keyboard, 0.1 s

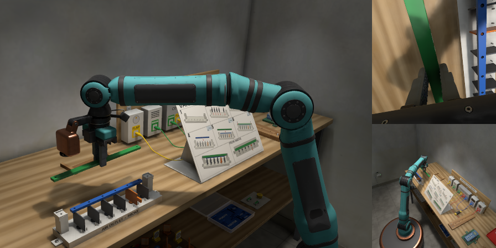R -234 521 988, 0 100 0, 75 0 -66, 19. Base. Camera 649, 2 36 93, 100 -6 0

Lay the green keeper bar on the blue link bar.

> d11 f2 s22 x19
